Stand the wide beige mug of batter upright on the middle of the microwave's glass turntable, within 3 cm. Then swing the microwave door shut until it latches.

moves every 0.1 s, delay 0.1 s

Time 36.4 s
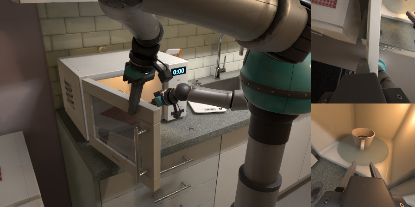C524 R486620513431551552560500580040e591588460 L483580420477596519564500577000e484495349

R546499485e546492487 L536500541505509505500
R547500490500500500540 L532501544506508505500
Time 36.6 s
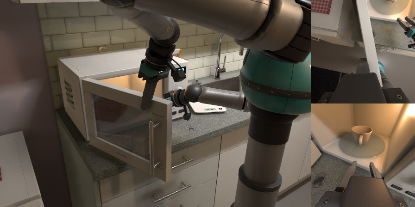C524 R496619510431551552560500580040e601586458 L491580429474594524569501572000e482495359

R548500495 L529501547507508506500
R548500501 L525500549507509506500
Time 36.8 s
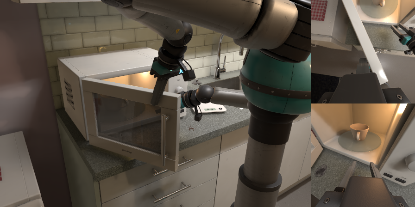C524 R506619508431551551560500580051e611583455 L497580439472591530573501568000e482497370

R548501507 L521500551508509506500
R544501511 L516500553509508507500
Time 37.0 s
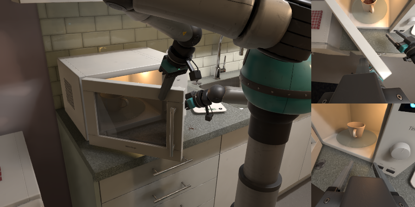C524 R519619510431551551560500580073e621578455 L503580453469587539579500562000e483499381

R538500513 L511500555509507507500e509509540
R529500512 L507500556510507506500
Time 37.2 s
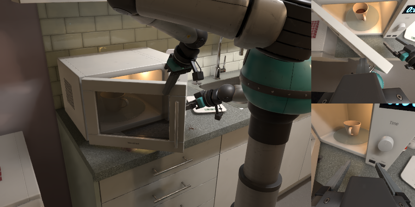C524 R525619512431551551560500580080e628573456 L505580463467584544581501559000e485501390

R519500509 L503499556511508507500
R510500505 L498499555512508507500
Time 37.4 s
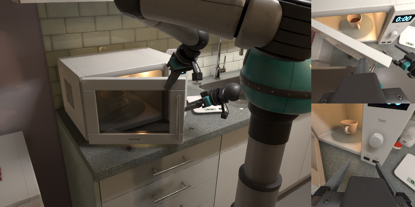C524 R530619514431551551560500580080e631571457 L505580475466578552584501554000e487504397

R504501502 L493500554512507507500
L490500551512506506500
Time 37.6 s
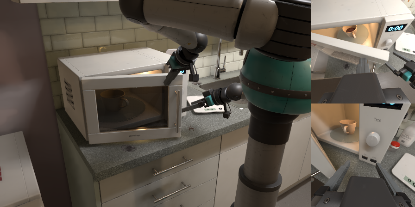C524 R531619515431551551560500580080e632570457 L504580487465571561587501549000e489508402

L488500546512506506500
L486500539510505505500
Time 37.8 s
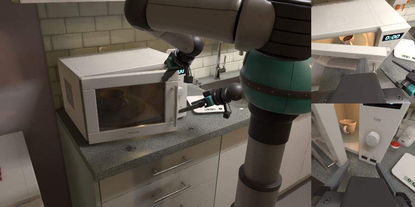C524 R531619515431551551560500580080e631570457 L502580498465564568589500546000e491512405

L486500531508504504500
L487500525505502503500
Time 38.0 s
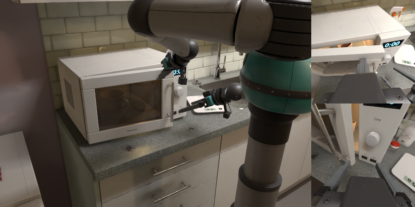C524 R531619515431551551560500580080e631570457 L499580505465559573590500543000e492515407

L489500520503501501500
L490500517
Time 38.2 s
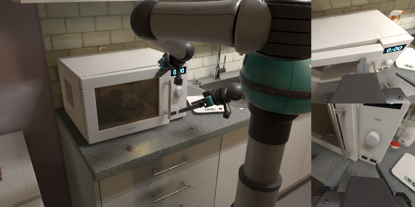C524 R531619515431551551560500580080e631570457 L497580509465557574591500542000e493517409

L491500515
L491500515
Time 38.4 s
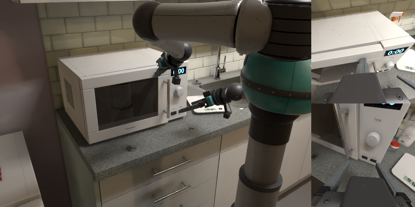C524 R531619514431550552560500580080e631570457 L496580511465557574591500542000e494517410

L491500515501500501500
L493500511
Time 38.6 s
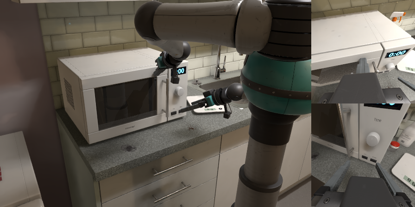C524 R531619514431550552560500580080e631570457 L495580512465557574591500543000e495517411

hold
hold
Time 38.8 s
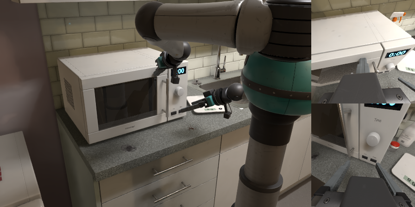C524 R531619514431550552560500580080e631570457 L495580512465557574590500543000e495517411

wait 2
R498503504
R498504506
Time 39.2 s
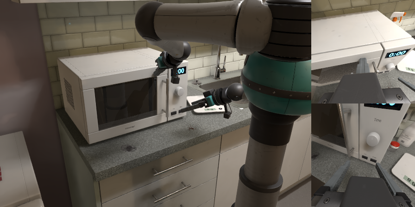C524 R531619514431550552560500580080e631570457 L495580512465557574590500543000e495517411

hold
R499503504
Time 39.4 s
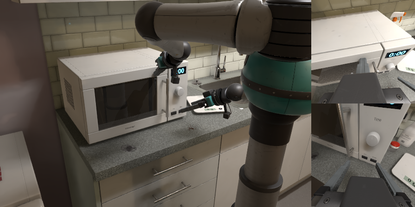C524 R531620515431550552560500580080e631570457 L495580512465557574590500543000e495517411

hold
hold
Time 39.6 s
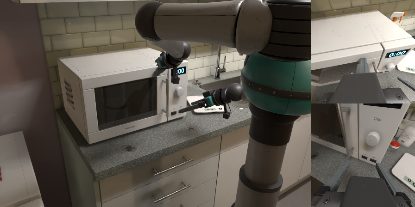C524 R531620515431550552560500580080e631571457 L495580512465557574590500543000e495517411

L495500508
L498500504
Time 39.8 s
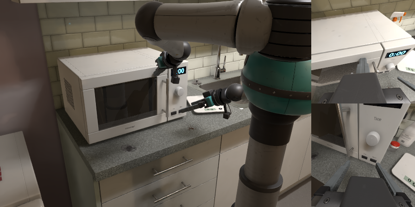C524 R531620515431550552560500580080e631571457 L495580512465557574590500543000e495517411

L503500497
L509500487501501500540
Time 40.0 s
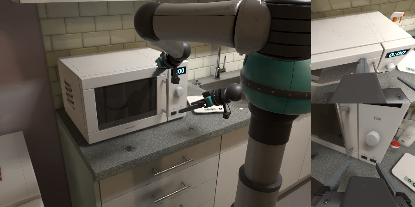C524 R531620516431551551560500580080e631571457 L496580512465556575591500542000e494517410

L515499475500501500540
L517497469500500500540
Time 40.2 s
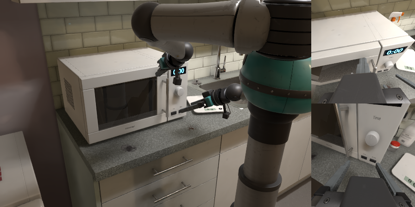C524 R531620516431550551560500580080e631571457 L500580505465556575591500542012e492517407

L517496472500500500540
L515496476500500500540
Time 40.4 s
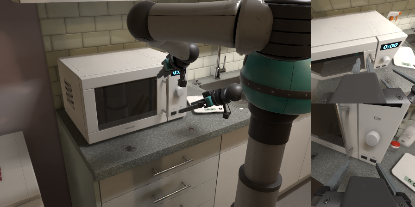C524 R531620516431551551560500580080e631571457 L503579500465556575591500542025e490516404

L511496482500500500540
L506498488500500500540
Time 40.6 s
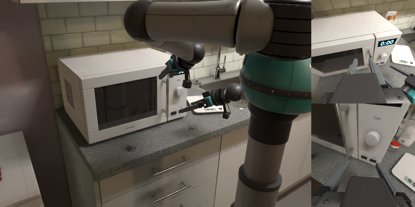C524 R531620516431551551560500580080e631571457 L505578496465556575591500542043e489516402

L503499495500500500537
hold
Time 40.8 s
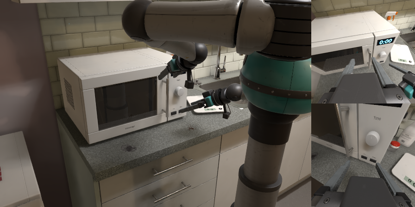C524 R531620516431551551560500580080e631571457 L506578495465556575591500542061e489516402

hold
hold
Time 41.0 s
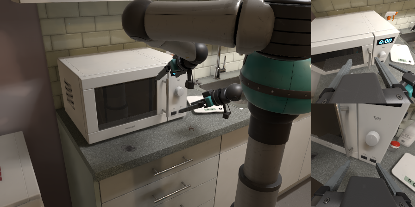C524 R531620516431551551560500580080e631571457 L506578495465556575591500542079e489516402

hold
hold
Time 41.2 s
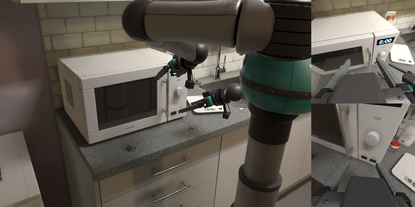C524 R531620516431551551560500580080e631571457 L506578495465556575591500542080e489516402

hold
hold
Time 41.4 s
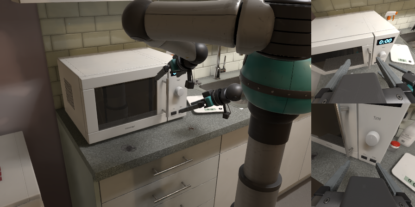C524 R531620516431551551560500580080e631571457 L506578495465556575591500542080e489516402

hold
hold
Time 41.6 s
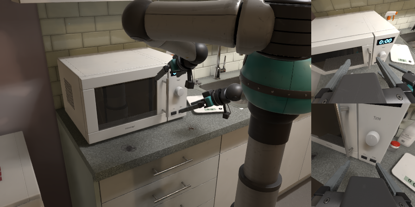C524 R531620516431551551560500580080e631571457 L506578495465556575591500542080e489516402

hold
hold
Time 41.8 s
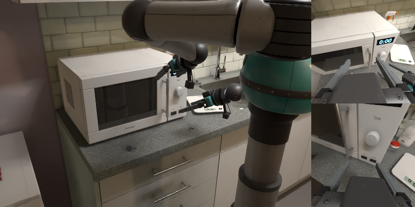C524 R531620516431551551560500580080e631571457 L506578495465556575591500542080e489516402

done
